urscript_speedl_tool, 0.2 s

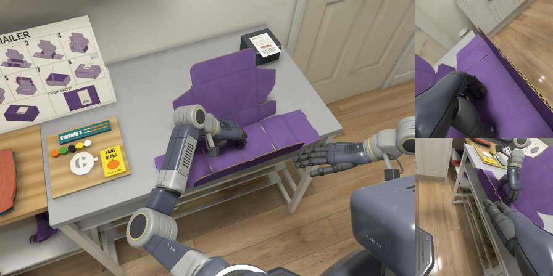R 322 818 408, -6 99 -16, -93 0 36, 29, tips 56 104 75, 27 143 96, 4 153 102, -17 145 97, -40 123 85. L 52 898 558, 0 100 2, -94 1 -35, 58, tips 12 -9 124, 21 -82 125, 4 -82 125, -13 -84 122, -28 -86 109. Base. Camera 1715, -2 83 56, 100 2 0

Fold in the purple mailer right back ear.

speedl(in_tool([0.000, 0.000, 0.000, 0.00, 0.00, 0.00]), a=5) # right
rq_move(168) # right
set_thumb([0.063, -0.048, 0.024]) # right
set_index([-0.005, -0.025, 0.035]) # right
set_middle([0.000, -0.015, 0.015]) # right
set_ring([0.000, -0.005, 0.005]) # right
set_little([0.000, 0.000, 0.000]) # right
speedl(in_tool([0.000, 0.000, 0.000, 0.00, 0.00, 0.00]), a=5) # left
rq_move(104) # left
set_thumb([0.000, 0.000, 0.000]) # left
set_index([0.000, 0.000, 0.000]) # left
set_middle([0.000, 0.000, 0.000]) # left
set_ring([0.000, 0.000, 0.000]) # left
set_little([0.000, 0.000, 0.000]) # left
set_base([0.000, 0.000, 0.00])
